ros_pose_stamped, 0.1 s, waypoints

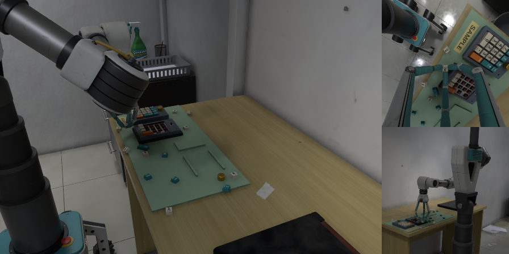R 362 -6 48, -1 -1 -100, 100 3 -1, 13, tips 0 -14 199, 11 7 199, -9 6 199. Base. Camera 222 -960 528, 32 82 -47, 93 -37 -2
pose: {position: {x: 0.3616, y: -0.0061, z: 0.0485}, orientation: {x: -0.696, y: -0.718, z: 0.006, w: 0.002}}
gripper: {position: 0.0127}
thumb: {thumb_x: 0.0000, thumb_y: -0.0141, thumb_z: 0.1989}
index: {index_x: 0.0114, index_y: 0.0069, index_z: 0.1993}
middle: {middle_x: -0.0093, middle_y: 0.0056, middle_z: 0.1994}
base: {forward: 0.0000, left: 0.0000, turn_left: 0.000}

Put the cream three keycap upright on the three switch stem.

pose: {position: {x: 0.3800, y: -0.0156, z: 0.0635}, orientation: {x: -0.592, y: -0.805, z: 0.033, w: 0.009}}
gripper: {position: 0.0000}
thumb: {thumb_x: 0.0000, thumb_y: -0.0098, thumb_z: 0.1975}
index: {index_x: 0.0065, index_y: 0.0028, index_z: 0.1972}
middle: {middle_x: -0.0052, middle_y: 0.0032, middle_z: 0.1978}
base: {forward: 0.0000, left: -0.0007, turn_left: 0.000}
